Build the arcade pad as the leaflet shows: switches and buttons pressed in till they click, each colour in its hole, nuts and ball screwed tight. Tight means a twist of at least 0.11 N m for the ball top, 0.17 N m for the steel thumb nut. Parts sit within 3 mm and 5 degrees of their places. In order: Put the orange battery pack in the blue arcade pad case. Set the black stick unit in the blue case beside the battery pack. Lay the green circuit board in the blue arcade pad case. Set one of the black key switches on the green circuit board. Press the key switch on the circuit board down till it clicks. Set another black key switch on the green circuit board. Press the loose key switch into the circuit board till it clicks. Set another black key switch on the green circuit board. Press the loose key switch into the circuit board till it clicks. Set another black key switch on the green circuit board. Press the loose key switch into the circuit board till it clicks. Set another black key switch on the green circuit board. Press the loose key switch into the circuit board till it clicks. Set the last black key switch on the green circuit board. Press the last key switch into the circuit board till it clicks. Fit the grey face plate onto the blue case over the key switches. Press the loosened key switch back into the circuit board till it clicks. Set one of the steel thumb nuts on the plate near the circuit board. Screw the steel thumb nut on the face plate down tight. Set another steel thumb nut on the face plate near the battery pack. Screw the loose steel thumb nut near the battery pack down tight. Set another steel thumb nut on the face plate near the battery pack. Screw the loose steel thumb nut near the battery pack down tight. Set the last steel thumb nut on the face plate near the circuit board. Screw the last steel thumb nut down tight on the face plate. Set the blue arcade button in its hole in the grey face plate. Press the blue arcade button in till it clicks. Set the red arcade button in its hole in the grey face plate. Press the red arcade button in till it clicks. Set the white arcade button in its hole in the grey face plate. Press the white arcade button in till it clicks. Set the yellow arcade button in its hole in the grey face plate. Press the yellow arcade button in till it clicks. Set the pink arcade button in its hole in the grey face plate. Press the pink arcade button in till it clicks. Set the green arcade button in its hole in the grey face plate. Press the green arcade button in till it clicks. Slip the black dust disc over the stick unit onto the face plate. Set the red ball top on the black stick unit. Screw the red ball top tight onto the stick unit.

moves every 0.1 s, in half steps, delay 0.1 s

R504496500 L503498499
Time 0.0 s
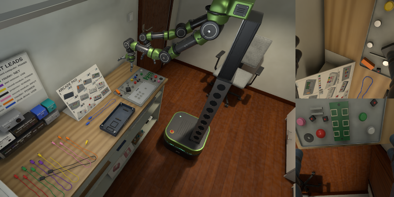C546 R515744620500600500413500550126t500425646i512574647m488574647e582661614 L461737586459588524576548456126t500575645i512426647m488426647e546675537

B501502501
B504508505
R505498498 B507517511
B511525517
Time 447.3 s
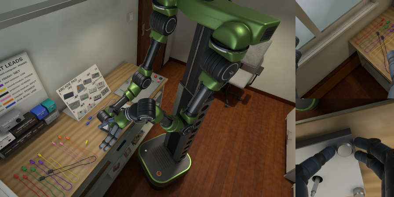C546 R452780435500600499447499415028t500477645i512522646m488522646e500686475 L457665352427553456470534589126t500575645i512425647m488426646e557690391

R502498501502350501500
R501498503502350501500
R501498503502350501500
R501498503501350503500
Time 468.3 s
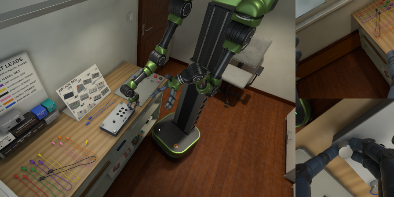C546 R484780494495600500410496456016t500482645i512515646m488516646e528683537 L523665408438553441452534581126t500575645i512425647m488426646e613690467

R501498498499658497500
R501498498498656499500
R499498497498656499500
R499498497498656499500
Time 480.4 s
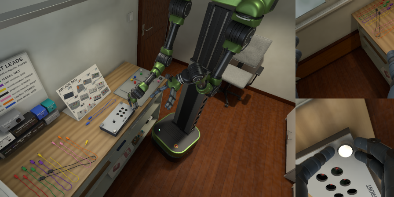C546 R483779495502600500573499431029t500476645i512522647m488522647e543689544 L523665408438553441452534581126t500575645i512425647m488426646e613690467

R502498501498350504500
R502498501496356503500
R500498500496364503500
R500498500496376503500
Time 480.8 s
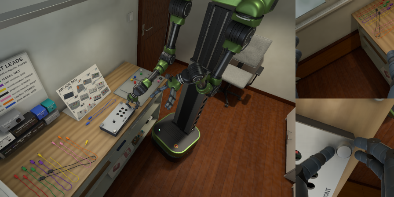C546 R483779495502600501600498505029t500476645i512522647m488522647e551692556 L523665408438553442452534581126t500575645i512425647m488426646e613690467

R498500499495390502500
R497500501494422504500
R496498500
hold
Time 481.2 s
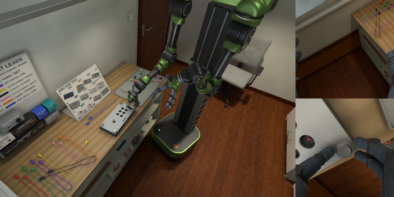C546 R483780495501600500582499557029t500476645i512522647m488522647e554693561 L523665408438553441452534581126t500575645i512425647m488426646e613690467

R500498500499494502500
R502498501
hold
Rt500503500i500496500m500496500
R502498501500504500500t500504500i500495500m500495500
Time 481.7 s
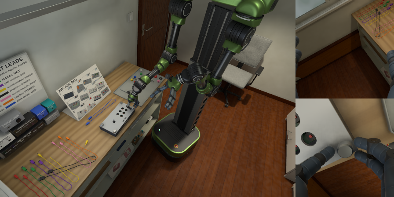C546 R483780495500600500579500561029t500476645i512522647m488522647e555693562 L523665408438553441452534581126t500575645i512425647m488426646e613690467

R502500501500506500500t500504500i500495500m500495500
R500500500500510500500t500504500i500496500m500496500
R500500500500516500500t500504500m500497500
R502498501500530500500t500503499i500497499m500497499
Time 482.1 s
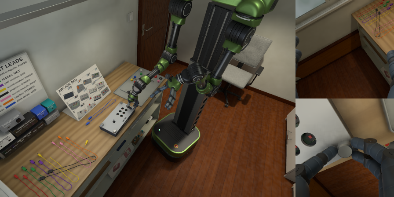C546 R483780495500600500581500559020t500480645i512517647m488517647e555693562 L523665408438553441452534581126t500575645i512425647m488426646e613690467

R502498501500546500500t500508497i500493497m500492497
R504500502500572500500t500514494i500489495m500488495
R501500503500596500500
R501498503500620500500t500515494i500489496m500489496
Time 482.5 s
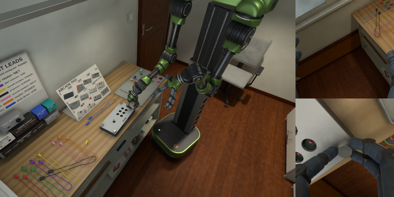C546 R483780494501600500592499540016t500482645i512515646m488515646e554693561 L523665408438553441452534581126t500575645i512425647m488426646e613690467

R501498503502638501500i500490497
R501498503502648501500
R501498503504654502500
R503498504504654502500
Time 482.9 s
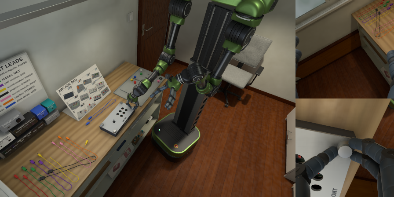C546 R483780495502600499596498473015t500482644i512514646m488514646e549692553 L523665408438553441452534581126t500575645i512425647m488426646e613690467

R504498502504656502500
R504498502503656499500
R504496502503656499500
R504496502502656496500
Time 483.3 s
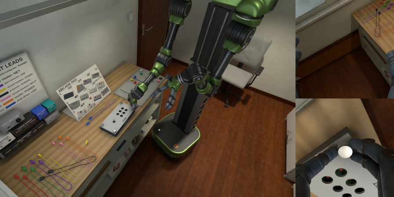C546 R483780495500600499544499410015t500482644i512514646m488514646e540688541 L523665408438553441452534581126t500575645i512425647m488426646e613690467

R504496502502654496500
R502496501502654496500
R502498501502656496500
R502498501500656496500
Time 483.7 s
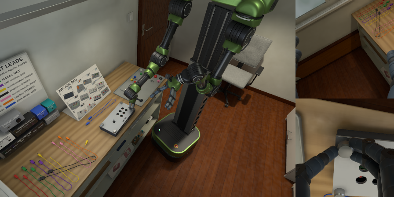C546 R483780495499600499463499407015t500482644i512515646m488514646e529682534 L523665408438553441452534581126t500575645i512425647m488426646e613690467

R502496501499656497500
R502498501499656497500
R503498499499656497500
R503498499498656499500
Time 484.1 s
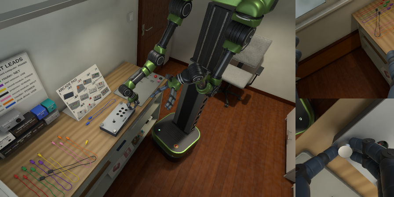C546 R483780495499600501406499466015t500482644i512515646m488514646e525682537 L523665408438553442452534581126t500575645i512425647m488426646e613690467

R502498501496656498500
R502498501496656498500
R500498500496658500500
R500498500497658501500
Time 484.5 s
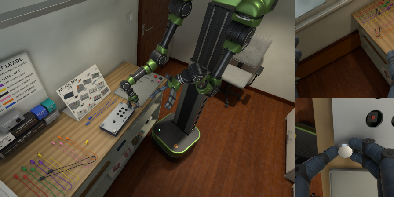C546 R483780495500600501412499547015t500482644i512514646m488514646e532687547 L523665408438553442452534581126t500575645i512425647m488426646e613690467

R502498501497658501500
R502498501497654501500
R501498503496650503500
R500498500495620502500
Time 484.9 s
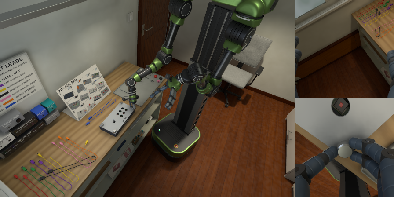C546 R483780494501600502477498597015t500482644i512514646m488514646e545691556 L523665408438553441452534581126t500575645i512425647m488426646e613690467

R500496500494576504500
hold
hold
R502498501
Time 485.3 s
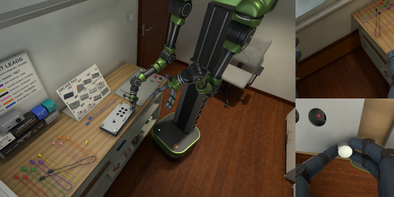C546 R483780494501600500528500596015t500482644i512514646m488514646e552693560 L523665408438553442452534581126t500575645i512425647m488426646e613690467

hold
Rt500514495m500490497
R502496501500492500500t500507498i500495499m500495499
R502496501500480500500t500499500i500501500m500500499
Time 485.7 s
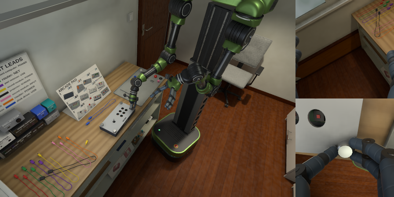C546 R483780494500600500530500595015t500482644i512514646m488514646e552693561 L523665408438553441452534581126t500575645i512425647m488426646e613690467

R501496503500448500500t500498500i500501500m500502500
R501498503500410500500t500497500i500502500m500503500
R502498501500376500500t500497500i500503500m500504500
R503498499498358499500
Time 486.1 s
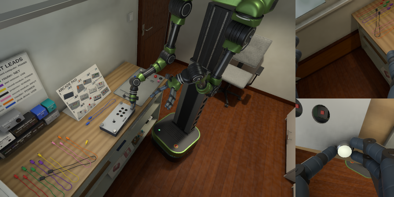C546 R483780495500600500508500600020t500479645i512516647m488516646e550692559 L523665408438553441452534581126t500575645i512425647m488426646e613690467

R503496499499352497500
R503496499499350497500i500504500m500503500
R502496501499350497500m500503500
R502496501499350497500
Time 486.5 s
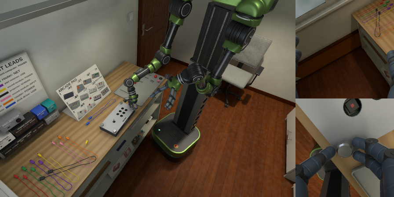C546 R483780495499600500436499576025t500477645i512519647m488520646e539690552 L523665408438553441452534581126t500575645i512425647m488426646e613690467

R504496502501350498500
R504496502501350498500t500499501
R504496502503350499500
R502496501503350499500
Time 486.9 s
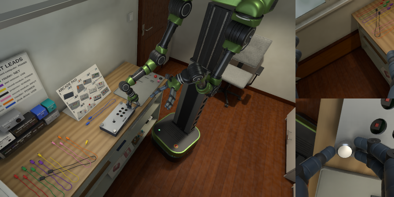C546 R483780495499600499400499505028t500477645i512522647m488522646e528685543 L523665408438553441452534581126t500575645i512425647m488426646e613690467

R501496503503350499500
R501496503503348499500
R503498504503348499500
R503498504502348501500
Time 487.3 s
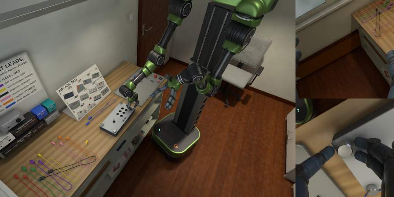C546 R483780495500600499428499431029t500476646i512522647m488522646e526681535 L523665408438553441452534581126t500575645i512425647m488426646e613690467

R501498503502350501500
R502498501502350501500
R502498501501350503500
R502498501501350503500
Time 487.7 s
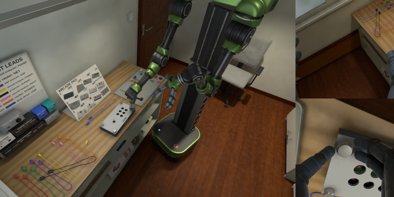C546 R483780495501600499501499400029t500476646i512522647m488522646e533684536 L523665408438553441452534581126t500575645i512425647m488426646e613690467

R501498503501350503500
R501498503501350503500
R501498503499350502500
R502498501499348502500
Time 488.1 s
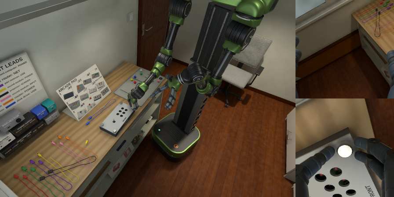C546 R483780495501600500574499432029t500476646i512522647m488522646e544690546 L523665408438553441452534581126t500575645i512425647m488426646e613690467

R502498501496352503500
R502498501496360503500
R500498500496372503500
R500500500496384503500
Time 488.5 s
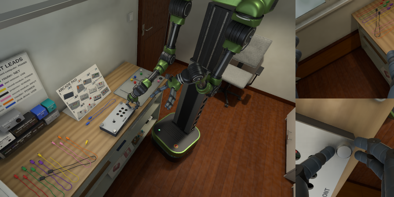C546 R483780495502600501600498507029t500476646i512522647m488522646e552692557 L523665408438553442452534581126t500575645i512425647m488426646e613690467

R497500501496408503500
R496498500496442503500
hold
hold
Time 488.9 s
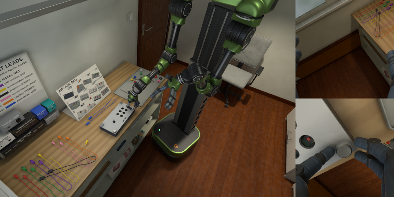C546 R483780495501600501582499557029t500476646i512522647m488522646e554693561 L523665408438553441452534581126t500575645i512425647m488426646e613690467

hold
hold
hold
R502500501500504500500t500506500i500495500m500496501
R502500501500506500500
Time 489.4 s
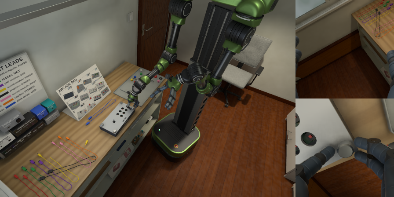C546 R483780494500600500579500561029t500476646i512522647m488522646e555693561 L523665408438553441452534581126t500575645i512425647m488426646e613690467

R502498501500512500500t500506500i500495500m500496500
R501498503499518502500t500502499i500499499m500499499
R503498504500532500500t500506497i500496498m500496498
R503500504500548500500t500511495i500493497m500493497
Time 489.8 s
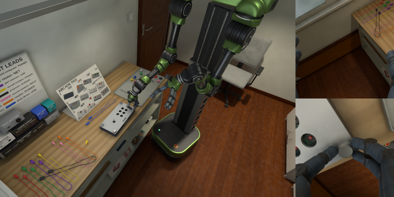C546 R483780494500600500583500556020t500481646i512518647m488518647e555693561 L523665408438553441452534581126t500575645i512425647m488426646e613690467

R504500502500574500500t500513494i500491497m500491497
R504498502500598500500t500515494i500491497m500490497
R503498504500622500500
R501498503501638503500m500492497
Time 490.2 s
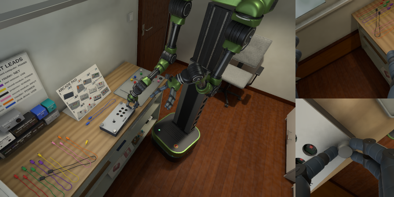C546 R483780495501600500597499526016t500482645i512515645m488515645e553693559 L523665408438553441452534581126t500575645i512425647m488426646e613690467

R501498503501648503500t500515494
R502498501504654502500
R502498501504656502500
R502498501503656499500
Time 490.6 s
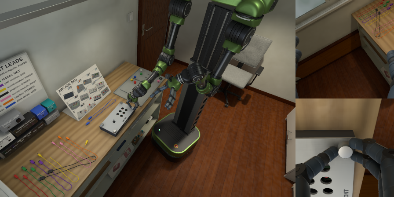C546 R483780495501600499588499452015t500483644i512515645m488515645e547691550 L523665408438553441452534581126t500575645i512425647m488426646e613690467

R502496501503656499500
R502496501503656499500
R502496501503656499500
R502496501504656497500
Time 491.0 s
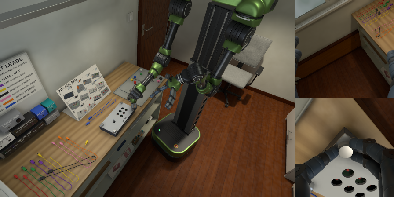C546 R483780495500600498522498403015t500483644i512515645m488515645e537686539 L523665408438553441452534581126t500575645i512425647m488426646e613690467

R502496501502656496500
R502496501502656496500
R502496501501656498500
R502496501499656497500
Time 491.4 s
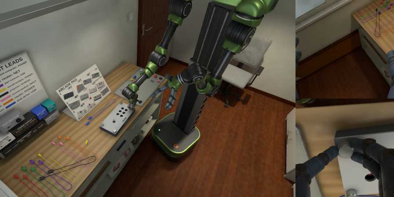C546 R483780495499600499442499418015t500483644i512515645m488515645e527681534 L523665408438553441452534581126t500575645i512425647m488426646e613690467

R500498500499656497500
R500498500499656497500
R500498500499656497500
R500498500498658499500
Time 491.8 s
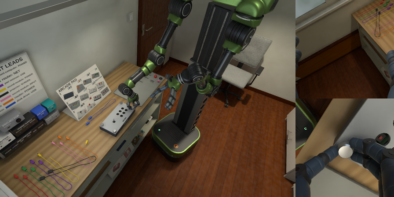C546 R483780495499600501401499488015t500483644i512515645m488515645e526683540 L523665408438553441452534581126t500575645i512425647m488426646e613690467

R500498500496658498500
R499496502496658500500
R499496502496656500500
R501496503497656501500
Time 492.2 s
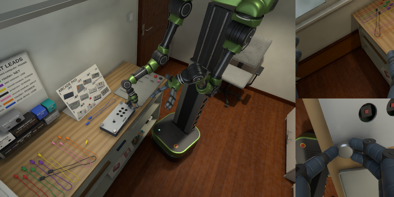C546 R483780494500600501425499567015t500483644i512515645m488515645e536689550 L523665408438553442452534581126t500575645i512425647m488426646e613690467

R501498503497654501500
R501498503497650501500
R501496503495616502500
R502496501495572502500
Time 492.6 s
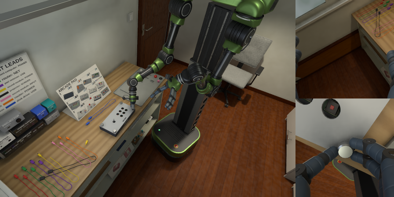C546 R483780494501600502499498600015t500483644i512515645m488515645e548692558 L523665408438553442452534581126t500575645i512425647m488426646e613690467

hold
hold
hold
hold
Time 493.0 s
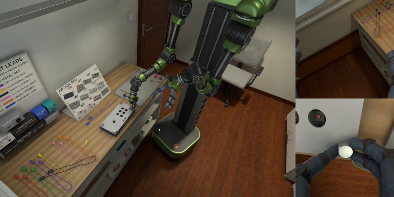C546 R483780494501600500530500596015t500483644i512515645m488515645e552693560 L523665408438553442452534581126t500575645i512425647m488426646e613690467

R501496503500488500500t500513495
R501496503500468500500t500506498i500496499m500497499
R503496504500430500500t500499500i500501500m500501500
R503496504500394500500t500498500i500502500m500502500
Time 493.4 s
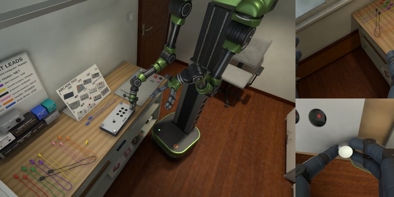C546 R483780494501600500525500597016t500482644i512515645m488515645e552692560 L523665408438553441452534581126t500575645i512425647m488426646e613690467

R502496501499368502500t500498500i500503500m500503500
R502498501498354499500i500503500m500503500
R501496498496350498500
R503496499497350496500t500500499
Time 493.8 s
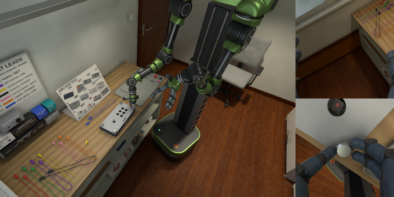C546 R483780495499600501464499593022t500479645i512518646m488518645e544691555 L523665408438553441452534581126t500575645i512425647m488426646e613690467

R502496501499350497500
R502496501501350498500
R502496501501350498500
R502496501501350498500
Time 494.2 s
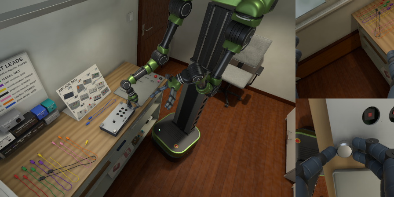C546 R483780495499600500407499537023t500479644i512519646m488519645e532687547 L523665408438553441452534581126t500575645i512425647m488426646e613690467

R502496501501350498500
R502496501503350499500
R504496502503350499500i500501500m500501500
R504496502503348499500t500500501
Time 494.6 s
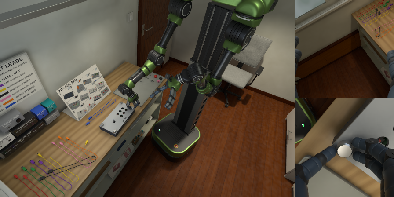C546 R483780495499600499409499458023t500479644i512519646m488519645e525682537 L523665408438553441452534581126t500575645i512425647m488426646e613690467

R502496501503348499500t500499501i500502501m500502501
R502496501502350501500i500502501m500502501
R501498503502350501500t500498501i500502501m500502501
R501498503502350501500
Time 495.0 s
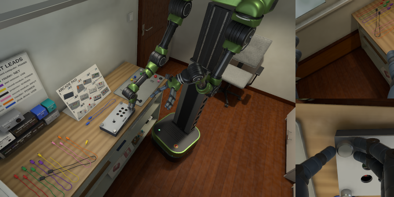C546 R483780495501600499469499405026t500478645i512521646m488521646e529682534 L523665408438553441452534581126t500575645i512425647m488426646e613690467

R501498503501350503500i500501500m500501500
R502498501501350503500i500501500m500501500
R502498501499350502500
R502498501499348502500
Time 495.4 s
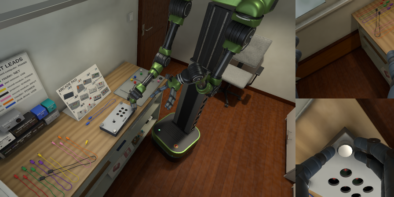C546 R483780495501600499548499412028t500477646i512522647m488522646e540688541 L523665408438553441452534581126t500575645i512425647m488426646e613690467

R501498503499348502500
R501498503498350504500
R502498501496356503500
R500498500496364503500
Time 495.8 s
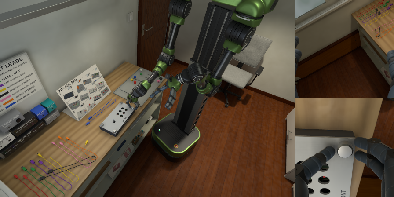C546 R483780495502600501597498476029t500477646i512522647m488522646e549692553 L523665408438553442452534581126t500575645i512425647m488426646e613690467

R500498500496376503500
R498500499496392503500
R497500501496424503500
R498500499496456503500
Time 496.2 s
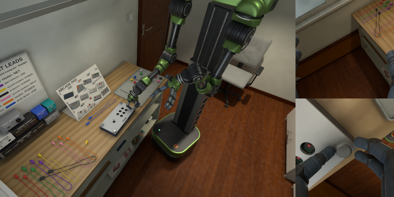C546 R483780495501600501590498544029t500477646i512522647m488522646e554693560 L523665408438553441452534581126t500575645i512425647m488426646e613690467

hold
hold
hold
hold
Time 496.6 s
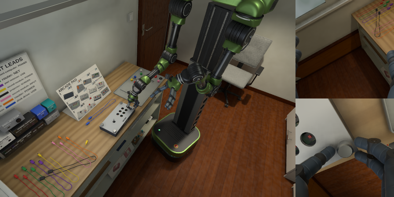C546 R483780494500600500580500561029t500477646i512522647m488522646e555693562 L523665408438553441452534581126t500575645i512425647m488426646e613690467

R499498502500502500500t500503500i500496500m500497500
R499498502500506500500t500505500i500495500m500496500
R499498502500512500500t500505500i500495500m500496500
R502498501500518500500t500505500i500495500m500496500
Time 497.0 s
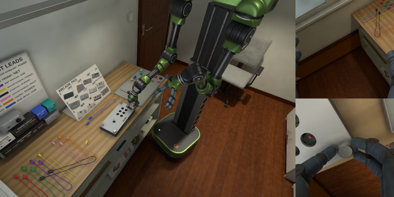C546 R483780495500600500581500559022t500480646i512519647m488520646e555693562 L523665408438553441452534581126t500575645i512425647m488426646e613690467

R502500501500532500500t500502499i500499499m500499500
R504500502500548500500t500507497i500496498m500496498
R504500502500576500500t500512495i500492497m500492497
R504498502500600500500t500514494i500491497m500491497
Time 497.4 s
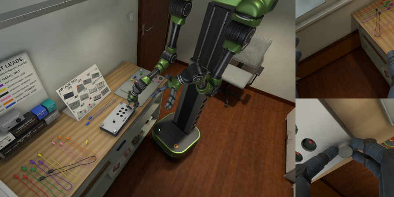C546 R483780495501600500590500544018t500482645i512516646m488517646e554693561 L523665408438553441452534581126t500575645i512425647m488426646e613690467

R501498503500624500500t500515494i500491497m500491497
R501498503502642501500m500493498
R501498503502654501500
R502498501504660502500m500492497
